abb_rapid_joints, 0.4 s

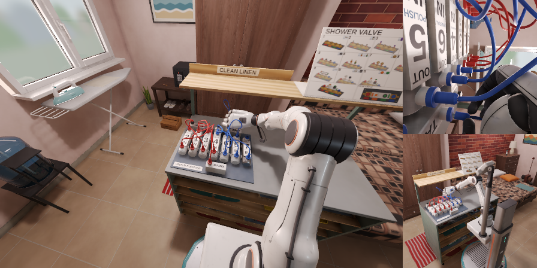R joints 5 33 94 60 74 158, 763 161 969, 73 36 -58, -36 92 13, 0, tips 24 51 154, 25 83 157, 9 61 103, -14 57 92, -30 57 81. Torso joints 470. Base. Head 14 43. Camera 22 176 1541, 71 17 -69, 23 -97 0
MoveAbsJ [5.3,32.7,93.6,60.1,73.7,158.4], vmax, fine, tool0;
g_MoveTo 0.2;
Set_thumb [24.2,50.7,154.3];
Set_index [25.4,83.2,156.8];
Set_middle [9.2,61.1,103.1];
Set_ring [-13.7,56.8,91.9];
Set_little [-30.4,56.5,80.8];
Set_torso [469.7];
Set_base [0.0,0.0,0.0];
Set_head [13.5,43.4];

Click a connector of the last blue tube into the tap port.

MoveAbsJ [5.2,33.0,93.2,60.1,73.7,158.5], vmax, fine, tool0;
g_MoveTo 2.3;
Set_thumb [24.3,49.4,154.3];
Set_index [25.1,83.5,156.9];
Set_middle [9.1,61.8,104.6];
Set_ring [-13.8,57.5,93.3];
Set_little [-30.4,56.5,82.8];
Set_base [-0.2,0.1,0.0];
